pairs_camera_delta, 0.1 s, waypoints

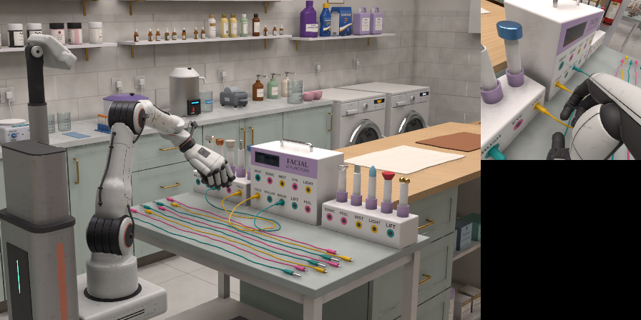R -82 101 2546, 17 83 54, 86 14 -50, 13, tips 24 42 155, 25 91 156, 9 62 105, -14 57 94, -30 56 84. Base. Camera 746, 0 -98 -22

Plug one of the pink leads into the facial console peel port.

position x=-42 y=-1 z=+13 rotation rx=+0.5 ry=-17.2 rz=-3.2 thumb thumb_x=+0 thumb_y=+0 thumb_z=+1 index index_x=+0 index_y=-1 index_z=+0 middle middle_x=+0 middle_y=+0 middle_z=+0 ring ring_x=+0 ring_y=+0 ring_z=+0 little little_x=+0 little_y=+0 little_z=-1 | base forward=+0 left=+0 turn_left=+0.0
